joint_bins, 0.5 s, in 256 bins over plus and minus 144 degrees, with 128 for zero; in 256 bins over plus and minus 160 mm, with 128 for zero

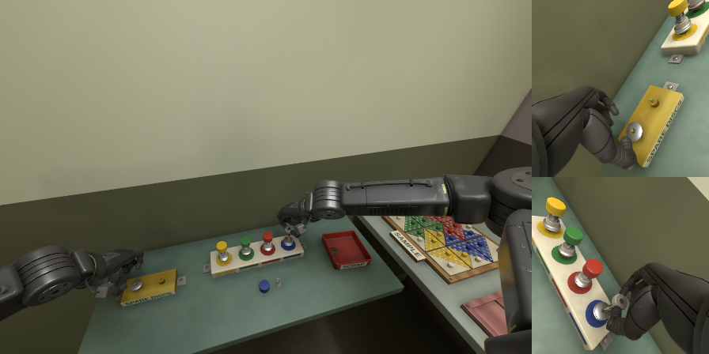R joints 101 59 -117 115 60 -43 48, 520 -200 844, 0 0 -100, 92 39 0, 9, tips 15 24 90, 15 53 92, 5 38 54, -8 35 48, -18 35 44. L joints 82 65 -99 116 56 -47 41, 504 217 817, 0 0 -100, -92 40 0, 23, tips 13 -14 90, 14 -64 92, 5 -37 62, -8 -34 55, -18 -33 50. Torso joints 629. Base. Camera 139 -24 1317, 80 -22 -56, -27 -96 0

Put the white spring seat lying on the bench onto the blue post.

127 128 128 128 127 129 129 0 128 128 128 128 128 128 128 128 128 128 128 128 128 128 128 128 128 128 128 128 128 128 75 128 128 128 128 128 128 128 128 128 128 128 128 128 128 128 128 128 128 128
